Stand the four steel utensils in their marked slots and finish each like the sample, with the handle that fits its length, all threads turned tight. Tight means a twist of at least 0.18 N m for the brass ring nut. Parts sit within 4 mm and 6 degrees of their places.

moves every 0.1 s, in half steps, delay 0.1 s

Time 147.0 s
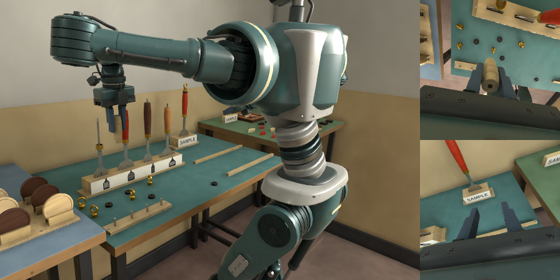C518 R522576601439548563572500570042e627529574 L430568479504600503565495576026e437505402

L438438552502500499500e494474555
L439442549502500499500e497472556
L450454540
L465470529
L481486515
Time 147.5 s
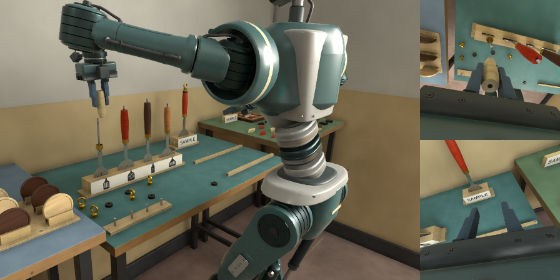C518 R522576601439548563572500570042e627529574 L415553492505600505565493576026e436499417

hold
hold
hold
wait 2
L499502498
hold
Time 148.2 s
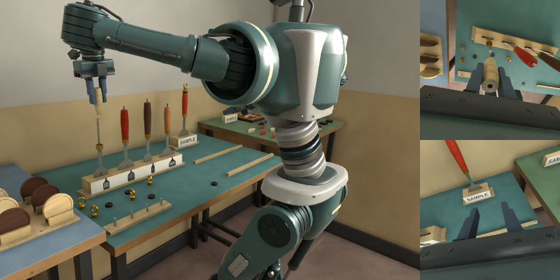C518 R522576601439548563572500570042e627529574 L414552493504600505565494576026e435498420

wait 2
L499500503
L495504504
L492506508
L492504508
L492504508
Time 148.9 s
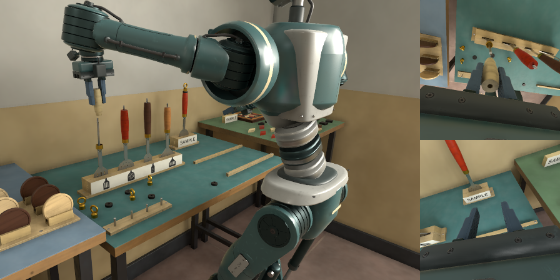C518 R522576601439548563572500570042e627529574 L413553494504600505565494576026e435499421

L494506505
L494508505
L495508504
L497510503
L498510501
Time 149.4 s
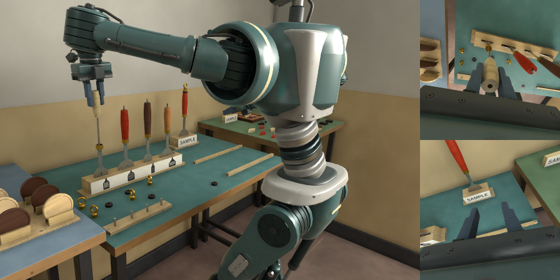C518 R522576601439548563572500570042e627529574 L411555495504600505565494576026e435500423

L500512500
L499512498
L498510496
L498510496
L501510497
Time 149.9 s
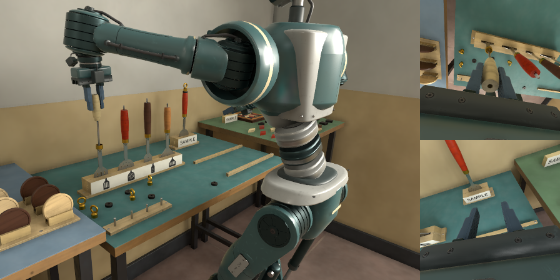C518 R522576601439548563572500570042e627529574 L410558495504600505565494576026e435501423

L500510500
L500510500
L500508500
hold
hold
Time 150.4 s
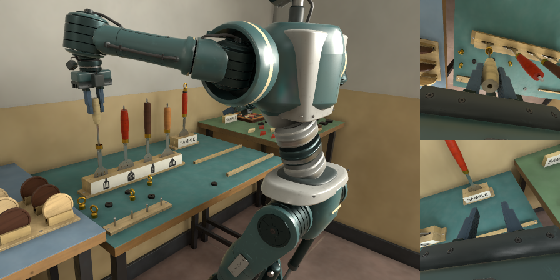C518 R522576601439548563572500570042e627529574 L410561495504600505565494576026e435502422

hold
L501520502497500503500
L503540503494500507500
L503556503494500507500e499512512
L501562502e499512512
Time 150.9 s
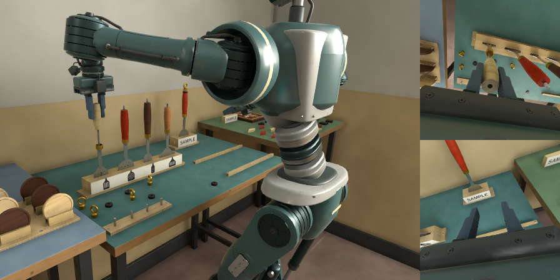C518 R522576601439548563572500570042e627529574 L411566495501600502565498576026e435503423

L500554500e498518505
L500540500
L500522500
hold
L500500500
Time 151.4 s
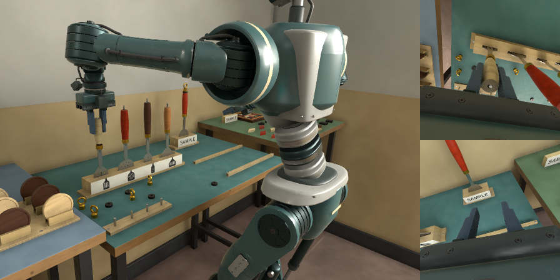C518 R522576601439548563572500570042e627529574 L411577495500600501565499576026e434507425

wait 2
L503502501498500501500
L504506505
L504510505
L501510502
L500510500
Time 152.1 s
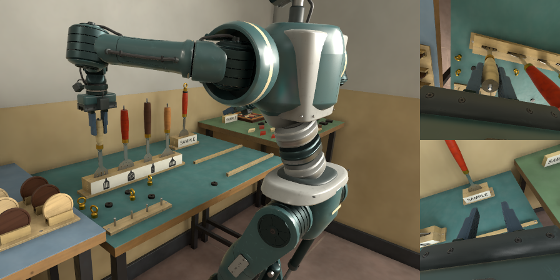C518 R522576601439548563572500570042e627529574 L412579496500600500565500576026e434508426

L499510498
L499510498
L497510499
hold
L500504500
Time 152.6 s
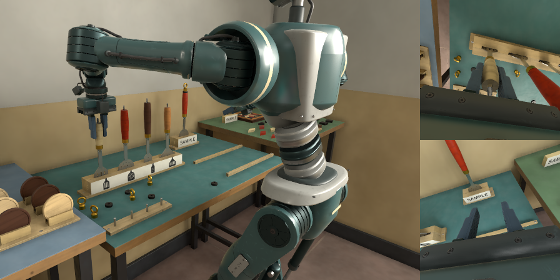C518 R522576601439548563572500570042e627529574 L411581496500600501565500576026e434509426

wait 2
L499504498498500501516
hold
L500502500
hold
L506498495
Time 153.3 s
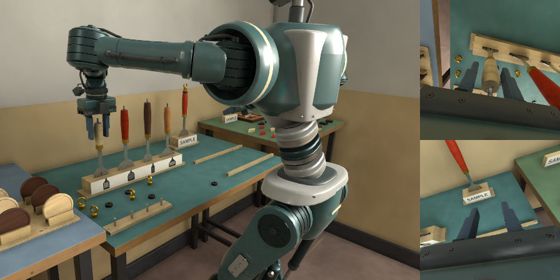C518 R522576601439548563572500570042e627529574 L411582495500600500565501576042e434509426

L524500481
L545502469
L571508468e501494458
L589514478e501496469
L600520493e501500487
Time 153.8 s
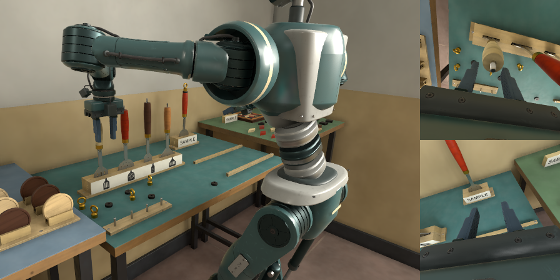C518 R522576601439548563572500570042e627529574 L421582490499600500565501576042e434509419

L603526505e499506507
L601526514e498504525
L601526521e498506540
L601526525e500510555
L600528528e502514565
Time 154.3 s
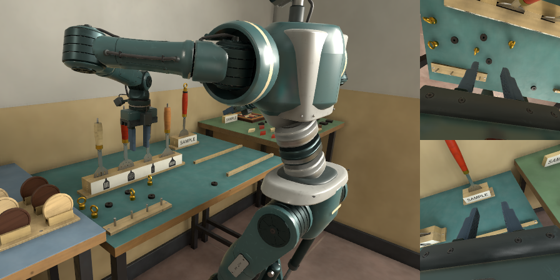C518 R522576601439548563572500570042e627529574 L448589492499600500565501576042e434510423

L596528529e507516569
L595530532501502497500e508520573
L596530534
L594530535
L594534535
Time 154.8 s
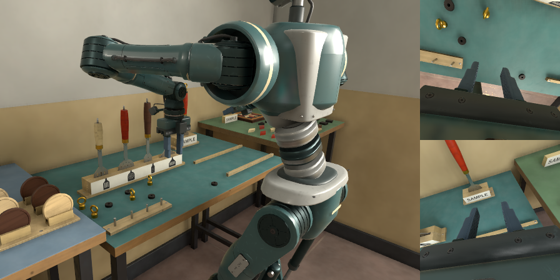C518 R522576601439548563572500570042e627529574 L475597501500600499566500575042e436515443

L592538536
L590542535
L584550533e549540575
L578558529
L563562524
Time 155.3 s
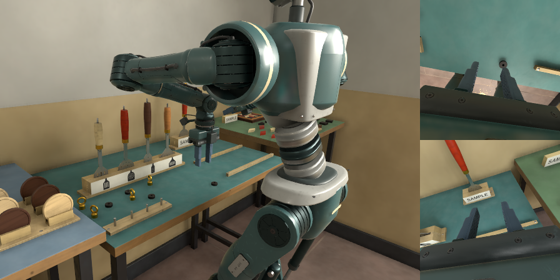C518 R522576601439549563572500570042e627529574 L499608510500600499566501575042e447525465

L537556514
L513542505
L503522501
hold
hold
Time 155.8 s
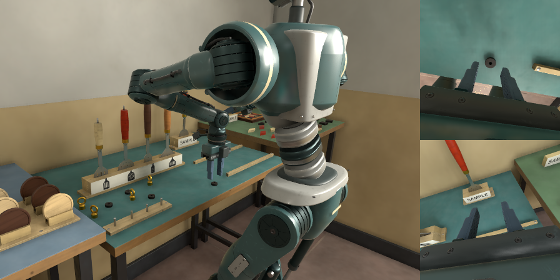C518 R522576601439548563572500570042e627529574 L509620514500600499566500575042e455535472

hold
hold
L500498500
hold
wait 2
L498516501500500500494
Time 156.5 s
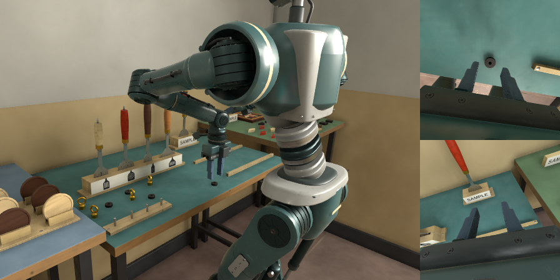C518 R522576601439548563572500570042e627529574 L509620514500600500566500575042e455534472

L498532501
L500536500
L500532500
L500520500
hold
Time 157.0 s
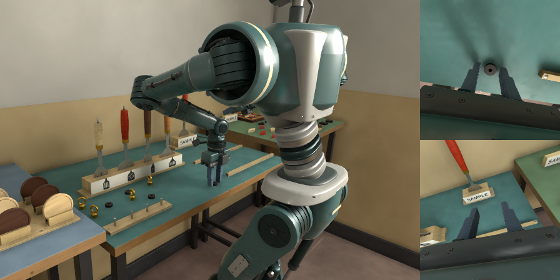C518 R522576601439548563572500570042e627529574 L508628514500600499566500575036e456539472

hold
L500500500500500500464
hold
hold
hold
hold
